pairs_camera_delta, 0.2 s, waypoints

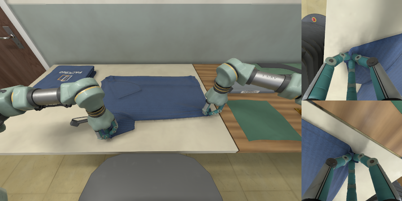R 299 58 603, 0 70 71, 0 71 -70, 6, tips 0 -9 148, 9 6 148, -11 6 148. L -190 144 518, 0 71 71, -73 -48 48, 5, tips 0 9 148, 10 -6 148, -10 -6 148. Base. Head 0 45. Camera 1286, 0 -71 -71

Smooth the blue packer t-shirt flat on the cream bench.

R: position x=+1 y=+3 z=+2 rotation rx=-0.3 ry=+0.1 rz=-0.1 grip=-6 thumb thumb_x=+0 thumb_y=+7 thumb_z=-4 index index_x=-9 index_y=-7 index_z=-5 middle middle_x=+8 middle_y=-4 middle_z=-5 | L: position x=+0 y=+3 z=+2 rotation rx=-0.3 ry=+0.0 rz=+0.1 grip=-5 thumb thumb_x=+0 thumb_y=-9 thumb_z=-4 index index_x=-8 index_y=+4 index_z=-6 middle middle_x=+8 middle_y=+5 middle_z=-6 | base forward=+0 left=+0 turn_left=+0.0 | head pan=-0.2 tilt=+0.0
